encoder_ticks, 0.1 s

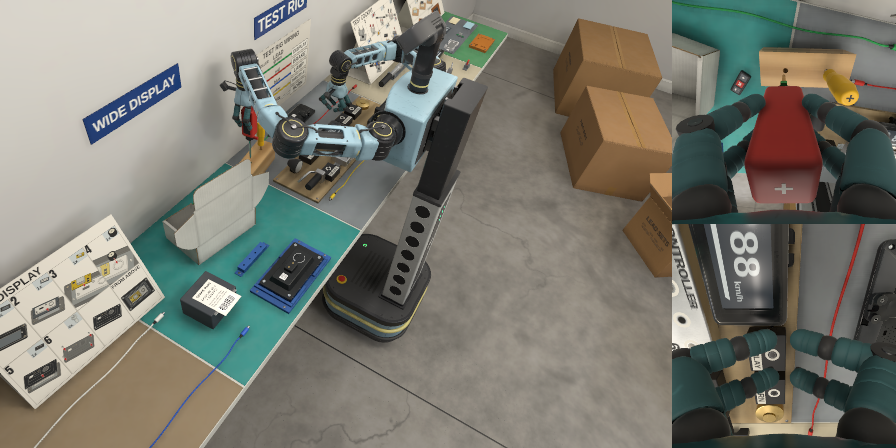R joints 74 50 -80 118 -100 93 -113, 412 -158 102, 0 0 -100, 100 0 0, 9, tips 19 -13 109, 19 12 109, -19 13 109, -19 -12 109. L joints 99 48 -81 81 -85 107 -47, 523 281 258, -4 -1 -100, 16 -99 0, 30, tips 19 23 129, 19 -24 130, -19 -25 131, -19 26 130. Torso joints 673. Base. Camera -302 1400 1299, 25 -62 -74, -87 -48 11
2893,2612,1141,3387,907,3106,763,9,19,-13,109,19,12,109,-19,13,109,-19,-12,109,3171,2597,1121,2973,1083,3268,1518,30,19,23,129,19,-24,130,-19,-25,131,-19,26,130,673,0,0,2048

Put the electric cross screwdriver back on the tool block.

2893,2612,1141,3388,907,3106,763,9,19,-13,109,19,12,109,-19,13,109,-19,-12,109,3161,2597,1118,2978,1079,3255,1522,15,18,0,120,19,14,111,-18,16,109,-18,-15,109,673,0,0,2048
